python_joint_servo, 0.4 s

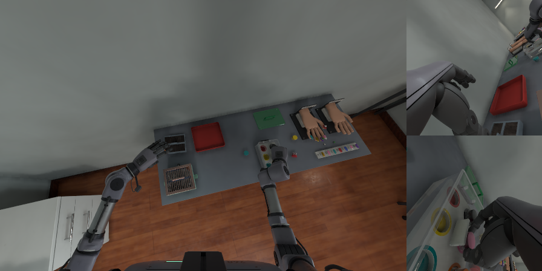R joints -13 12 86 -36 -35 21, 417 -443 66, 9 -54 -84, 99 -1 11, 14, tips 14 26 124, 22 65 125, 5 45 63, -12 42 56, -28 40 51. L joints -25 29 122 81 -37 -65, 384 206 190, 45 -38 -81, -50 65 -58, 96, tips 15 12 123, 26 -105 124, 5 -106 125, -16 -106 122, -40 -102 103. Torso joints 560. Base. Head 0 69. Camera 216 0 898, 36 0 -93, 0 -100 0
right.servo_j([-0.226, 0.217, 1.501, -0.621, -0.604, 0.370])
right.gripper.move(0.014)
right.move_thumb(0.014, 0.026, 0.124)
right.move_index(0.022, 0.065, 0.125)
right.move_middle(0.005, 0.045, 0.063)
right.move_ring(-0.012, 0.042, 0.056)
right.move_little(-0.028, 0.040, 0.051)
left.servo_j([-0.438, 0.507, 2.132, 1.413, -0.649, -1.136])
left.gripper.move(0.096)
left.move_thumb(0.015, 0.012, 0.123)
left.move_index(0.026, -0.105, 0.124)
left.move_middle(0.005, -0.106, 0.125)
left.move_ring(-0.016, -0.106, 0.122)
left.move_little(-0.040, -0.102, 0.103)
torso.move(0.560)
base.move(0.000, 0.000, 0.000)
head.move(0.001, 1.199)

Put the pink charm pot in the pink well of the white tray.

right.servo_j([-0.226, 0.216, 1.502, -0.620, -0.604, 0.370])
right.gripper.move(0.012)
right.move_index(0.022, 0.066, 0.125)
right.move_ring(-0.012, 0.043, 0.057)
right.move_little(-0.028, 0.039, 0.051)
head.move(0.001, 1.198)
